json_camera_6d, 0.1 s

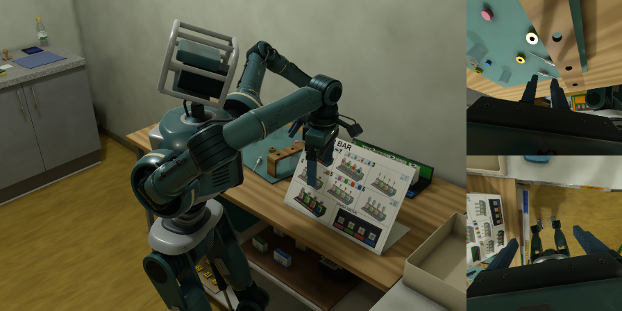R 215 33 1180, 4 86 50, -48 46 -75, 110. L 244 -95 1996, -45 75 48, -7 50 -86, 26. Base. Camera 1073, -4 -86 -50
{"right": {"position": [0.215, 0.033, 1.180], "rotation": [0.876, 0.210, -0.433, -0.480, 0.457, -0.749], "gripper": 0.110}, "left": {"position": [0.244, -0.095, 1.996], "rotation": [0.889, 0.423, 0.173, -0.073, 0.504, -0.861], "gripper": 0.026}, "base": [0.000, 0.000, 0.000]}

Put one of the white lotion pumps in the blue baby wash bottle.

{"right": {"position": [0.215, 0.033, 1.180], "rotation": [0.876, 0.209, -0.434, -0.480, 0.456, -0.749], "gripper": 0.110}, "left": {"position": [0.204, -0.091, 2.009], "rotation": [0.865, 0.245, 0.438, 0.289, 0.469, -0.834], "gripper": 0.026}, "base": [0.000, 0.000, 0.000]}
